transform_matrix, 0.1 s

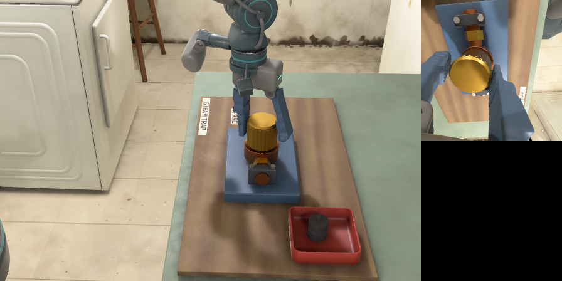R 604 264 98, 0 0 -100, -95 31 0, 69. Base. Camera 643 -634 691, -10 82 -57, 99 11 -2
matrix: -0.308 -0.951 -0.002 0.604 -0.951 0.308 0.001 0.264 -0.001 0.002 -1.000 0.098; gripper: 0.069
base: 0.000 0.000 0.000

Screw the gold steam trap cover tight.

matrix: 0.234 -0.972 -0.003 0.602 -0.972 -0.234 -0.001 0.246 0.000 0.003 -1.000 0.098
